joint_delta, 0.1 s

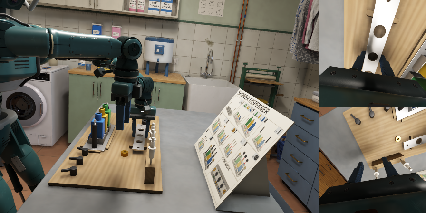R joints 104 48 -101 84 -81 90 -137, 524 -289 184, 0 0 -100, 14 99 0, 55. L joints 88 -1 -109 48 -78 74 -42, 570 4 34, 0 0 -100, -100 0 0, 42. Torso joints 423. Base. Camera 590 -981 426, 5 96 -26, 99 -2 10

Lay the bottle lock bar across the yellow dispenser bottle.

L500500500500500500500490 B500500500
